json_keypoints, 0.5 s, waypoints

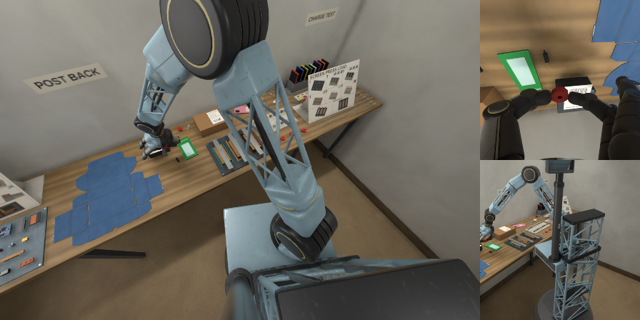R 556 516 126, 27 21 -94, -27 95 13, 26, tips 0 -26 157, 30 107 170, 0 24 160, -30 107 170. Base. Camera 8 194 805, 52 -7 -85, -14 -99 0
{"arm": {"points": [523.7, 490.8, 239.1, 562.3, 493.6, 123.1, 549.7, 537.8, 129.3], "thumb": [0.0, -26.0, 157.3], "index": [30.3, 107.0, 169.9], "middle": [0.0, 23.7, 159.8], "ring": [-30.3, 107.3, 169.7]}, "base": [0.0, 0.0, 0.000]}

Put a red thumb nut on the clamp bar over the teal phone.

{"arm": {"points": [564.5, 387.6, 238.8, 595.1, 407.7, 123.5, 579.0, 433.8, 127.9], "thumb": [0.0, -23.1, 156.3], "index": [30.3, 100.9, 173.5], "middle": [0.0, 18.8, 157.7], "ring": [-30.3, 100.0, 173.5]}}
